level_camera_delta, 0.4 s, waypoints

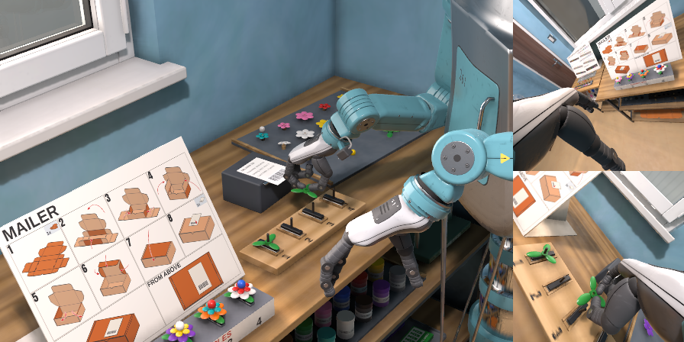R 72 885 1491, 1 100 1, -92 0 40, 0, tips 18 34 106, 19 55 108, 7 45 65. L 131 677 894, 0 100 -1, 100 0 1, 96, tips 15 12 123, 21 -106 124, 4 -106 125. Base. Camera 971, -2 49 87, 100 4 0

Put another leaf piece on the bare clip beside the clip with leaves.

R472524468499497501499t500504498i501496498m500500500 L499500499501500500500 B500500500
